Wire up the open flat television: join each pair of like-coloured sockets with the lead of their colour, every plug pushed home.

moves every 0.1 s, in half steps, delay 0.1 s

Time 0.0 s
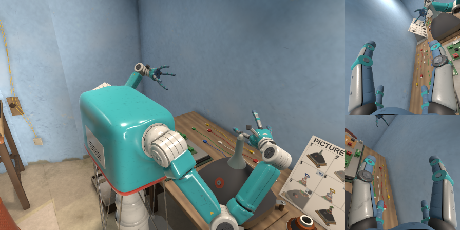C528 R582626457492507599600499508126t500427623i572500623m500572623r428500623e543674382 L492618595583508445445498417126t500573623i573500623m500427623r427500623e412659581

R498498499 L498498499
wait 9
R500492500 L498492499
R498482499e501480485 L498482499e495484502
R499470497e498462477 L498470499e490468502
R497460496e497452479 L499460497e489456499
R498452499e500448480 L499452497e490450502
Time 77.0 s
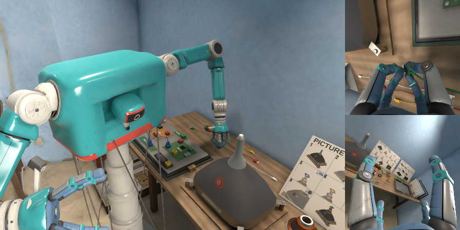C528 R468586326596507528528499404126t500427623i572500623m500572623r428500623e375627348 L560681505502595470404511528010t500517622i505500616m500494616r484500622e552567556

L423480499546498524500t500485492i492500495m500509494r523500485
L423482499547498522500t500486493i493500496m500508495
L425482500546498519500i494500496m500507495r521500486
L429484500547496518500r521500487
L433488502550496517500t500486493
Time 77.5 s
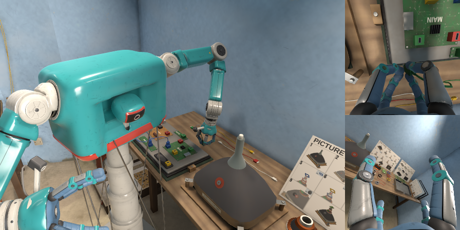C528 R468586326596507528528499404126t500427623i572500623m500572623r428500623e375627348 L539676506483598513405480522011t500518622i505500616m500493617r483500622e557573550

L445494501551498513500
L456502499549498509500
L471508500540498505500
L487510500530500503500
L496506500515500501500
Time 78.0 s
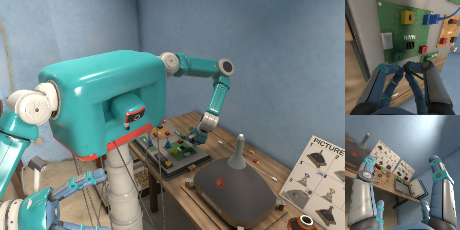C528 R468586325596507528528499404126t500427623i572500623m500572623r428500623e375627348 L529677506475583549407466510011t500518622i505500616m500493616r483500622e563590535

L497502501504500500500
L499498502
hold
hold
hold
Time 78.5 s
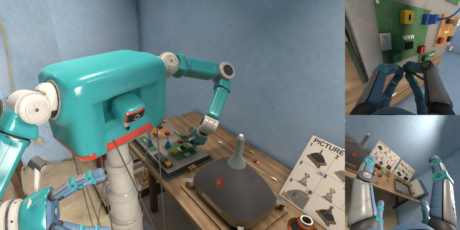C528 R468586326596507528528499404126t500427623i572500623m500572623r428500623e375627348 L529677506475582551407466509011t500518622i505500616m500493616r483500622e563591534

L498500499
L496504498
L495506496502500501500
L495506496501502503500
L495504496501502503500
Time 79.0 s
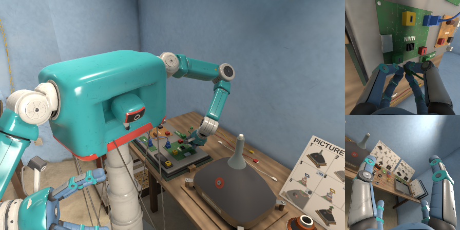C528 R468586325596507528528499404126t500427623i572500623m500572623r428500623e375627348 L528679505474582551407465509011t500518622i505500616m500493616r483500622e563593532

L495504496
L495504496502500501500
L495506496502502501500
L495506496
L495504496501502503500
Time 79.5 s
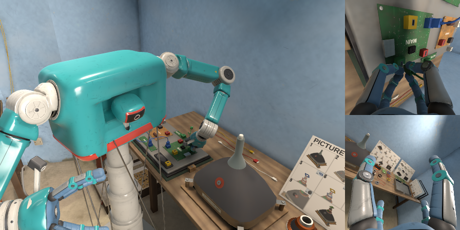C528 R468586325596507528528499404126t500427623i572500623m500572623r428500623e375627348 L527681504474581553407464510011t500518622i505500616m500493616r483500622e563595530

L497504496
L500504500500500500500
L500502504
L500502504
L500502504
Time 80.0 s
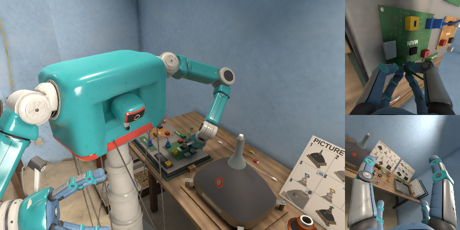C528 R468586326596507528528499404126t500427623i572500623m500572623r428500623e375627348 L527682504473580553408463510011t500518622i505500616m500493616r483500622e563596530

L500502504r521501487
L500502504r521501487
L500502504r521501487
L501502503r521501487
L500502504r521501487
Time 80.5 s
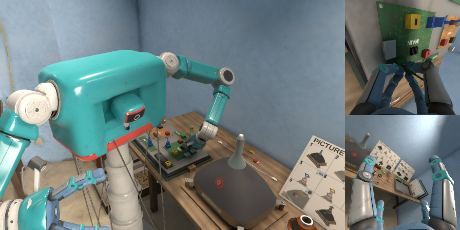C528 R468586326596507528528499404126t500427623i572500623m500572623r428500623e375627348 L527683505473580553408463510012t500518622i505500616m500493616r484500622e563597530

L502504505r521501487
L502504505t500484492i492500495m500510494r523501485
L498496499t500480488i487500490m500515489r528501480
L498496499t500479487i486500489m500516488r529501479
Lr529502479
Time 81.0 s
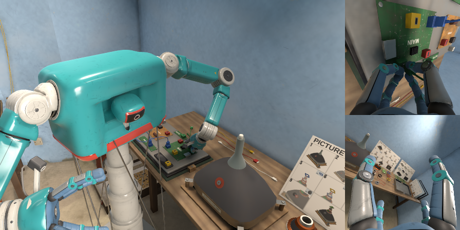C528 R468586326596507528528499404126t500427623i572500623m500572623r428500623e375627348 L527683505473580553408463510011t500518622i505500616m500494616r484500622e563597530

Lm500515489r529502479
Lt500480488r529502479
Lr529502479
Lt500484492i492500494m500510494r524502484
L499500502500502500500t500487494i495500497m500507496r521502487
L499500502500504500500r521502487
